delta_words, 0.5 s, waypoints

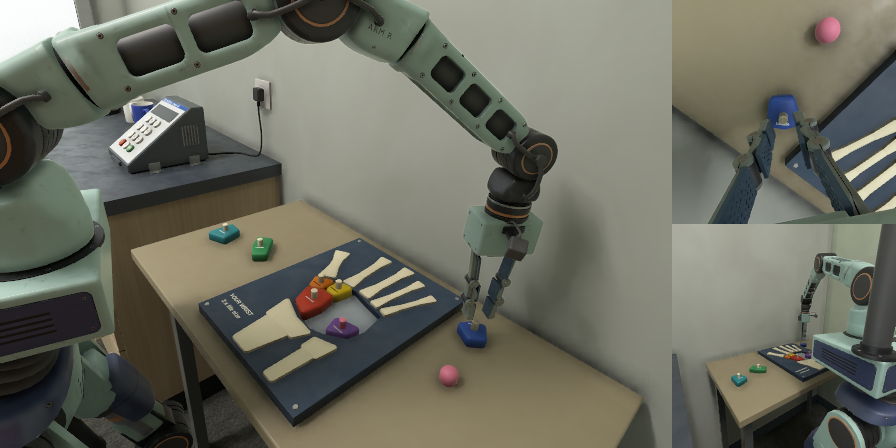R 274 442 551, 0 100 0, -99 0 -13, 27. Base. Camera 516, 2 47 88, 100 -5 0

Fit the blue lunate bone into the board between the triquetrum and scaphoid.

R right 1 down 27 away 1 tipaway 0 close 20 B500500500
